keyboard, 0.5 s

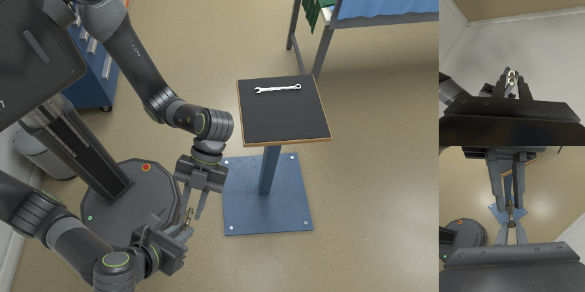R -117 667 174, 42 71 56, 86 -11 -50, 16. L -100 637 209, -30 69 -66, 95 17 -26, 25. Camera 824, -5 86 51, 100 5 0

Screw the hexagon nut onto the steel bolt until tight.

R> x15 L> w1 i1 q1 j1 x25
